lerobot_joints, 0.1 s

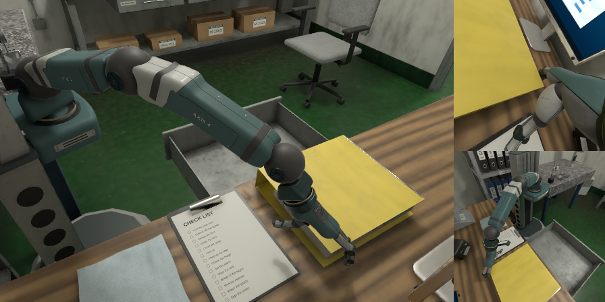R joints 73 67 45 38 -3, 293 -719 217, -7 11 -99, 33 -94 -13, 96, tips 15 -36 106, 21 130 107, 4 130 108. Torso joints 548. Camera -123 -858 826, 55 53 -65, 71 -71 2
{"j1.pos": 73.0, "j2.pos": 67.2, "j3.pos": 45.1, "j4.pos": 38.0, "j5.pos": -2.9, "grip.pos": 100, "thumb_x.pos": 14.8, "thumb_y.pos": -36.1, "thumb_z.pos": 106.4, "index_x.pos": 20.9, "index_y.pos": 129.7, "index_z.pos": 106.9, "middle_x.pos": 4.1, "middle_y.pos": 130.4, "middle_z.pos": 108.1, "t1.pos": 547.5}

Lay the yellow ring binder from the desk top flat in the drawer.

{"j1.pos": 72.5, "j2.pos": 63.4, "j3.pos": 53.1, "j4.pos": 33.4, "j5.pos": -2.9, "grip.pos": 100, "thumb_x.pos": 14.9, "thumb_y.pos": -36.4, "thumb_z.pos": 105.8, "index_x.pos": 20.8, "index_y.pos": 130.3, "index_z.pos": 107.4, "middle_x.pos": 4.2, "middle_y.pos": 130.4, "middle_z.pos": 108.0, "t1.pos": 547.5}
